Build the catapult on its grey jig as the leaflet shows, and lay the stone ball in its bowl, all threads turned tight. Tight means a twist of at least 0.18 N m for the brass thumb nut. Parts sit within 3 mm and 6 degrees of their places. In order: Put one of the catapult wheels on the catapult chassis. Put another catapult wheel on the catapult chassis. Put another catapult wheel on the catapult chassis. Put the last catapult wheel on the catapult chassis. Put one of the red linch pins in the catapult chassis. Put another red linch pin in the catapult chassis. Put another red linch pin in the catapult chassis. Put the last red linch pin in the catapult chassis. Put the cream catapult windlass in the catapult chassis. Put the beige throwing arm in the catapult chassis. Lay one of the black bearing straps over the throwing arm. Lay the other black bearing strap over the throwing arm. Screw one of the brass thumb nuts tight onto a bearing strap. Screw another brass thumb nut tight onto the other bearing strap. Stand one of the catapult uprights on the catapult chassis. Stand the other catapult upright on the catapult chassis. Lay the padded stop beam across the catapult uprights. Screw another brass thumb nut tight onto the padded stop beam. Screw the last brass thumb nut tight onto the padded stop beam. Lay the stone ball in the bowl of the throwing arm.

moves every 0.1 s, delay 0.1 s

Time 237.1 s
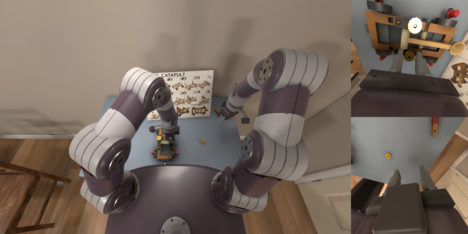C558 R563661348500600500585500553053e555548307 L492686334501600501492499600033e479564311 E500557

L500500499500442500500
L500499499500442500500
L500499499500442499500
L499499499500443499500
L499499499500442500500
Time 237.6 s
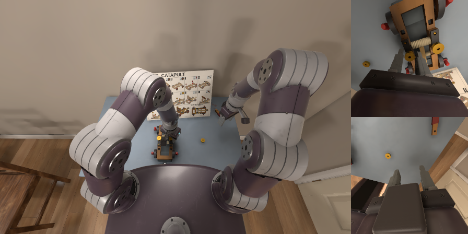C558 R563661348500600500585500553053e555548307 L492686334501600501408500539033e479564310 E500557

L499499500500442500500
L500500500500442499500
L500500499500442499500
L499499499500442499500
L499499499500442500500
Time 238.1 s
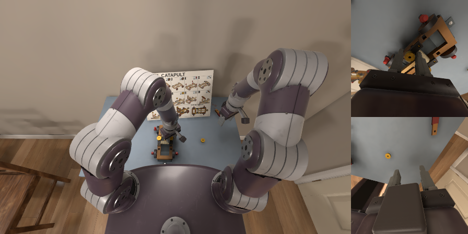C558 R563661348500600500585500553053e555548307 L493687334501600501423501437033e480564311 E500557

L499499499500442500500
L500499499500442499500
L500499499500443499500
L499499499500446500500
L499500499500454500500
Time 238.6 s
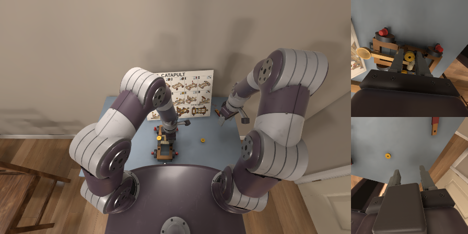C558 R563661348500600500585500553053e555548307 L492686334501600501519501402033e479564311 E500557

L500500499500473500500
L500499499500490500467
hold
hold
hold
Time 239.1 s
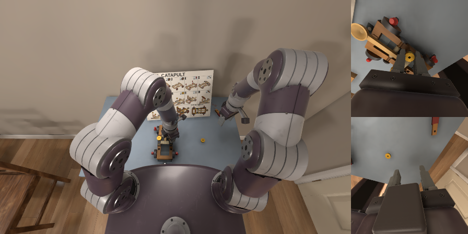C558 R563661348500600500585500553053e555548307 L493686334500600501551501414025e480564311 E500557

L499499499500503500500
L499499499500519500500
L499499499500537500500
L499499499500548500500
L499499500500552500500
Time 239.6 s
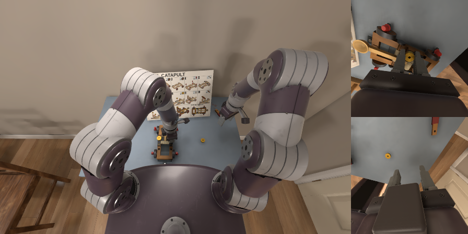C558 R563661348500600500585500553053e555548307 L492686334500600501516501401025e480564311 E500557

L499499500500554500500
L499499500501555500500
L499499500501555500500
L499500500500555500500
L500500500500556500500
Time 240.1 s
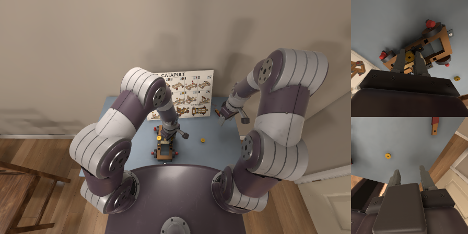C558 R563661348500600500585500553053e555548307 L492686334500600501424501434025e479564311 E500557

L500500500501555500500
L500500500501555500500
L500500500500555500500
L500500500500554500500
L500500500501555500500
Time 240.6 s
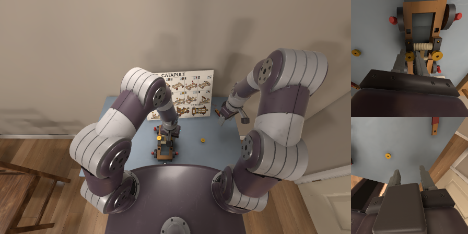C558 R564661348500600500585500553053e555548307 L492687334501600500405500532025e480564311 E500557

L500500500501555500500
L500500500501555500500
L500500500501555500500
L500500499501555500500
L500500499501555500500
